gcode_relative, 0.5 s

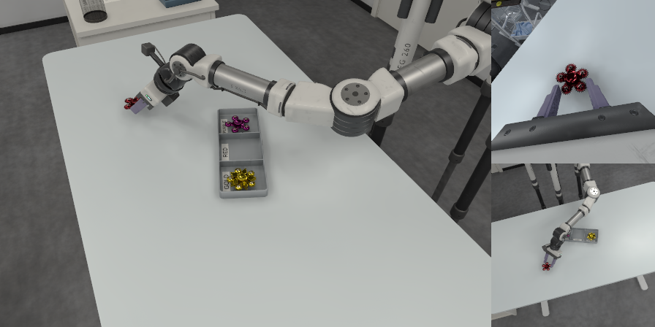R 455 -757 38, -7 -69 -72, -99 10 0, 48. Camera 1166 -220 680, -66 -24 -71, -34 94 0

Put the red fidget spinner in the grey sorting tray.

G91 G1 X14.1 Y98.1 Z30.9 A0.4 B0.0 C10.0 S38.6
